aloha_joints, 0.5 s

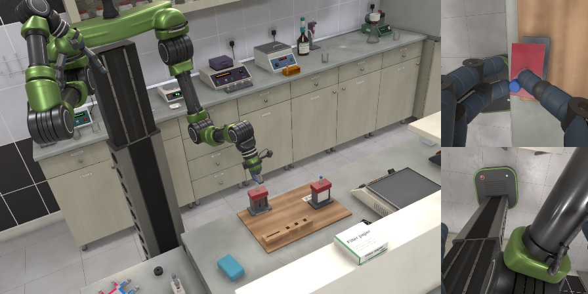R joints 27 86 137 -39 112 36, 250 -230 1628, 6 0 -100, 2 -100 0, 126, tips 0 -75 146, 12 74 147, -12 74 147. L joints -3 11 106 -2 -91 157, 535 239 1094, -19 29 -94, 90 -32 -28, 8, tips 0 12 145, 12 -18 146, -12 -10 146. Torso joints 823. Base. Camera 1487 -518 1995, -73 46 -51, 59 79 -13
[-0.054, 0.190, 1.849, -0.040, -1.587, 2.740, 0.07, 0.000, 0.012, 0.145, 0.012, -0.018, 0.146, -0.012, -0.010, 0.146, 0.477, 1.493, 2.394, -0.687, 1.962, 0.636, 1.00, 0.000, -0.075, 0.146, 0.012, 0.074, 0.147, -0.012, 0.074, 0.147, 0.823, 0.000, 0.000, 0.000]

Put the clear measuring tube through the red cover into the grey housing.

[-0.053, 0.170, 1.806, -0.039, -1.522, 2.741, 0.00, 0.000, 0.005, 0.143, 0.012, -0.018, 0.147, -0.012, -0.003, 0.143, 0.477, 1.493, 2.394, -0.687, 1.963, 0.635, 1.00, 0.000, -0.075, 0.146, 0.012, 0.074, 0.147, -0.012, 0.074, 0.147, 0.823, 0.000, 0.000, 0.000]
